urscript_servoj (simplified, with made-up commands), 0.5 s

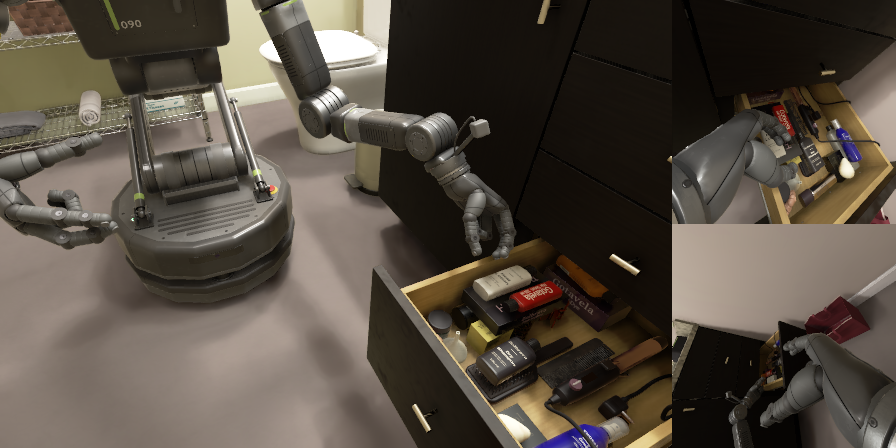R joints 51 43 -25 111 -95 40 -103, 605 -95 669, -1 100 -1, 90 0 -43, 96, tips 15 -12 123, 23 106 124, 6 106 125, -10 40 66, -21 39 60. L joints 43 15 18 85 7 -56 88, 692 449 450, 73 -34 -59, -15 -93 34, 35, tips 15 -22 124, 24 -72 125, 6 -72 125, -10 -40 66, -22 -39 60. Torso joints 16. Camera 1069 29 920, -73 27 -63, 36 93 -1
right: servoj([0.8935, 0.7586, -0.4373, 1.9460, -1.6648, 0.6953, -1.7937])
right: rq_move(0)
right: set_thumb([0.015, -0.012, 0.123])
right: set_index([0.023, 0.106, 0.124])
right: set_middle([0.006, 0.106, 0.125])
right: set_ring([-0.010, 0.040, 0.066])
right: set_little([-0.021, 0.039, 0.060])
left: servoj([0.7534, 0.2621, 0.3184, 1.4886, 0.1141, -0.9772, 1.5310])
left: rq_move(162)
left: set_thumb([0.015, -0.022, 0.124])
left: set_index([0.024, -0.072, 0.125])
left: set_middle([0.006, -0.072, 0.125])
left: set_ring([-0.010, -0.040, 0.066])
left: set_little([-0.022, -0.039, 0.060])
set_torso([0.016])

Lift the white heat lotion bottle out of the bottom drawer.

right: servoj([0.8912, 0.7583, -0.4377, 1.9447, -1.6630, 0.6943, -1.7973])
right: set_middle([0.005, 0.106, 0.125])
right: set_little([-0.021, 0.039, 0.059])
left: servoj([0.9635, 0.2923, 0.1245, 1.1380, -0.4695, -1.0768, 1.6918])
left: rq_move(161)
left: set_ring([-0.010, -0.041, 0.066])
left: set_little([-0.021, -0.039, 0.060])
